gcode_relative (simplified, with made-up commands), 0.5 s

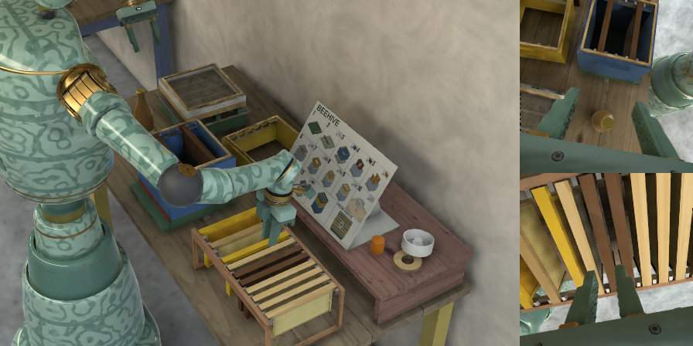R 364 -508 235, -16 0 -99, 1 -100 0, 21. L 400 250 385, 0 -58 -82, -100 0 0, 62. Base. Camera -416 -1767 1664, 40 66 -64, 86 -51 0

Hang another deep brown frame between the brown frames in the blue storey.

T1 G91 G1 X0.2 Y0.7 Z-58.6 A-0.5 B0.2 C0.0 S20.7
